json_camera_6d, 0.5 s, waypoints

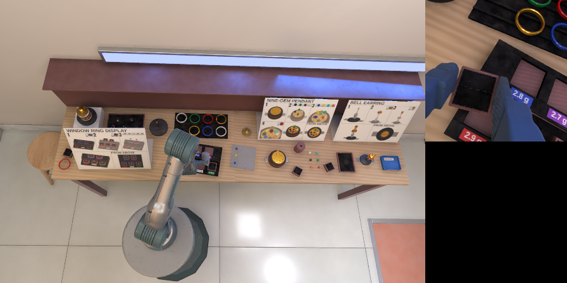R -141 75 1632, -9 -22 97, 99 -6 8, 48. Base. Camera 1630, 4 -36 -93
{"arm": {"position": [-0.141, 0.075, 1.632], "rotation": [-0.045, -0.973, -0.226, 0.995, -0.065, 0.078], "gripper": 0.048}, "base": [0.000, 0.000, 0.000]}

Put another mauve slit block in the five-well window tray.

{"arm": {"position": [-0.054, 0.138, 1.622], "rotation": [0.139, -0.967, -0.213, 0.990, 0.144, -0.008], "gripper": 0.040}, "base": [0.000, 0.000, 0.000]}
